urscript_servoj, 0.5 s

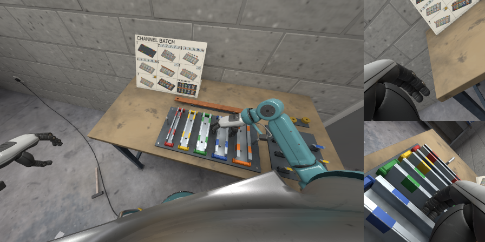R joints -2 34 9 123 64 -85 -43, 360 -276 41, 1 0 -100, 51 86 1, 59, tips 15 9 124, 21 83 125, 4 84 126. L joints -20 56 28 130 60 -61 6, 401 380 136, 13 -3 -99, -96 26 -14, 50, tips 15 -14 125, 21 -79 126, 4 -79 125. Torso joints 308. Base. Head -15 55. Camera 138 -19 546, 55 -15 -82, -26 -97 0
servoj([-0.0319, 0.5864, 0.1531, 2.1389, 1.1151, -1.4902, -0.7504]) # right
rq_move(98) # right
set_thumb([0.015, 0.009, 0.124]) # right
set_index([0.021, 0.083, 0.125]) # right
set_middle([0.004, 0.084, 0.126]) # right
servoj([-0.3460, 0.9832, 0.4854, 2.2711, 1.0468, -1.0700, 0.1019]) # left
rq_move(122) # left
set_thumb([0.015, -0.014, 0.125]) # left
set_index([0.021, -0.079, 0.126]) # left
set_middle([0.004, -0.079, 0.125]) # left
set_torso([0.308])
set_base([0.000, 0.000, 0.0000])
set_head([-0.2611, 0.9606])

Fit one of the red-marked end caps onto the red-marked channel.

servoj([-0.0131, 0.6073, 0.1690, 2.1791, 1.1418, -1.5266, -0.7023]) # right
rq_move(99) # right
set_thumb([0.015, 0.010, 0.124]) # right
rq_move(121) # left
set_middle([0.004, -0.080, 0.125]) # left
